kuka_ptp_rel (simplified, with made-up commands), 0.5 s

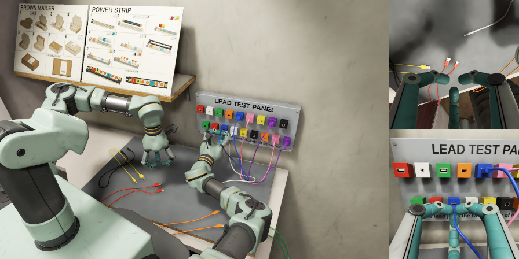R joints 66 2 -92 72 -14 -78 -113, 719 90 175, 98 15 14, 20 -85 -49, 4, tips 0 -11 134, 10 5 134, -7 4 133. L joints 107 43 -109 110 -109 95 -37, 469 216 141, 0 0 -100, 31 -95 0, 20, tips 0 17 132, 15 -9 132, -16 -9 132. Torso joints 327. Base. Camera -53 -350 799, 66 50 -56, 57 -82 -6

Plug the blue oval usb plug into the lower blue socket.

R: PTP_REL {A1 0.26, A2 -0.65, A3 -0.14, A4 -1.66, A5 -0.27, A6 1.03, A7 0.30}
R: GRIP(0.0)
R: SET_thumb({thumb_x 0.0, thumb_y 3.5, thumb_z -2.9})
R: SET_index({index_x -3.5, index_y -2.4, index_z -3.9})
R: SET_middle({middle_x 3.5, middle_y -2.5, middle_z -4.1})
L: PTP_REL {A1 -0.08, A2 -0.04, A3 -0.04, A4 -0.26, A5 0.05, A6 -0.04, A7 -0.21}
L: GRIP(20.1)
